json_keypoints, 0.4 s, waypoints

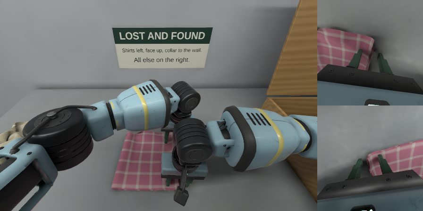R 403 -57 14, 1 7 -100, 2 100 7, 46. L 555 -58 15, 0 8 -100, -2 -100 -8, 45. Base. Head 0 40. Camera 213 -1 474, 77 0 -64, 0 -100 0
{"right": {"points": [402.2, -65.2, 134.0, 402.6, -90.0, 12.1, 403.7, -24.4, 16.5]}, "left": {"points": [554.8, -67.4, 134.3, 554.4, -90.1, 12.0, 556.0, -24.9, 17.4]}, "base": [0.0, 0.0, 0.000], "head": [0.001, 0.698]}

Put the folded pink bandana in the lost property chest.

{"right": {"points": [402.3, -60.5, 130.4, 402.8, -74.1, 8.3, 403.8, -21.7, 13.9]}, "left": {"points": [556.0, -64.0, 131.8, 555.2, -76.1, 9.6, 556.5, -24.0, 15.7]}, "base": [0.0, 0.1, 0.000], "head": [0.001, 0.701]}
